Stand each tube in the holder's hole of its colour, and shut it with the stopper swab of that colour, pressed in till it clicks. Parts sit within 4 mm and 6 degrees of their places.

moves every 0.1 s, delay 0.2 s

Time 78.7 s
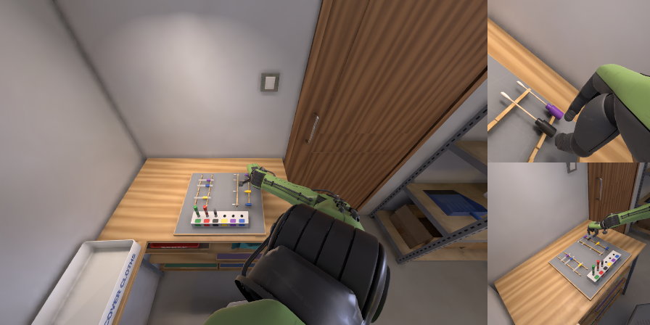C544 R510674398498597525494475597010t515529624i515565625m507544574r490540566e563614311 E449544

R502500503500502501500
hold
hold
hold
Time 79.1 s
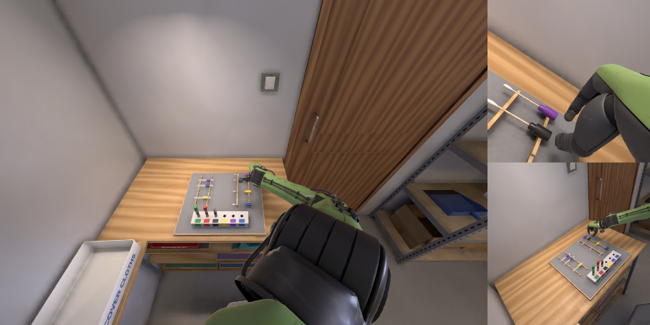C544 R511674400497597525500475597010t515529624i515565625m507544574r490540566e562614311 E449544

R496500499
R491501499499501500500
R485504500498501500500
R483507500497501500500
R487511500497501500500
R492513500497501501500
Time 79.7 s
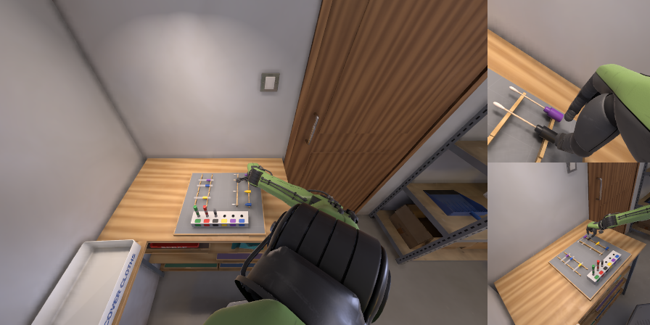C544 R507675399497597523501477597010t515529624i515565625m507544574r490540566e556618311 E449544

R497513500
R500509500499500500500
hold
hold
